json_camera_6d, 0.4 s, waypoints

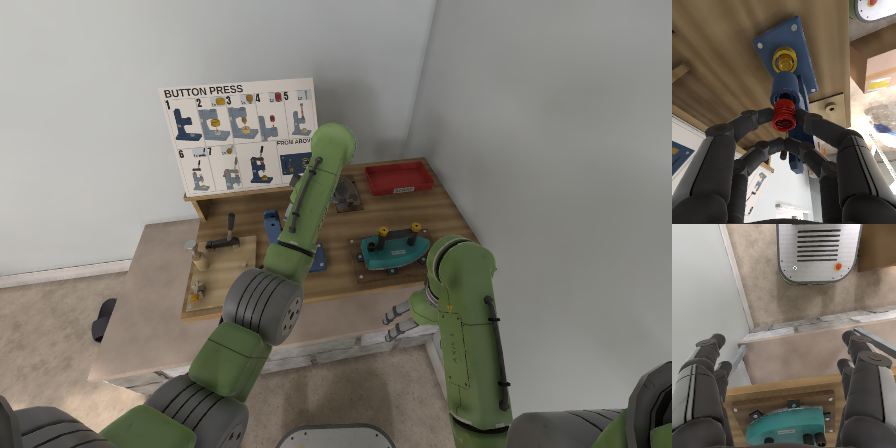R 188 228 608, 0 66 75, -100 2 -2, 126, tips 18 -74 147, 18 74 147, -18 74 147, -18 -74 147. L -103 -17 711, -40 52 76, -27 72 -63, 18, tips 19 17 146, 18 -18 146, -18 -5 142, -18 6 143. Base. Camera 706, 0 -66 -75
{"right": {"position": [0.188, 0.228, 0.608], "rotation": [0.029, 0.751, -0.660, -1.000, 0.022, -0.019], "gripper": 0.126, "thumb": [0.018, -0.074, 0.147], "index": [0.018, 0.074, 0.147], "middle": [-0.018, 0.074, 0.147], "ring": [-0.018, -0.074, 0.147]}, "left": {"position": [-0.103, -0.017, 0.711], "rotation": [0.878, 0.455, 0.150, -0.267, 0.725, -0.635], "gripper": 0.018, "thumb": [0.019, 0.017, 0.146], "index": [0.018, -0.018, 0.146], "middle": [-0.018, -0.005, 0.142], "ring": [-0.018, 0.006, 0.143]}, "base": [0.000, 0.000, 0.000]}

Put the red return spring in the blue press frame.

{"right": {"position": [0.187, 0.228, 0.608], "rotation": [0.029, 0.752, -0.659, -1.000, 0.022, -0.019], "gripper": 0.126, "thumb": [0.018, -0.074, 0.147], "index": [0.018, 0.074, 0.147], "middle": [-0.018, 0.074, 0.147], "ring": [-0.018, -0.074, 0.147]}, "left": {"position": [-0.105, -0.016, 0.713], "rotation": [0.875, 0.463, 0.139, -0.282, 0.722, -0.632], "gripper": 0.003, "thumb": [0.019, 0.001, 0.139], "index": [0.018, 0.005, 0.136], "middle": [-0.018, 0.006, 0.136], "ring": [-0.018, -0.005, 0.137]}, "base": [0.000, 0.000, 0.000]}
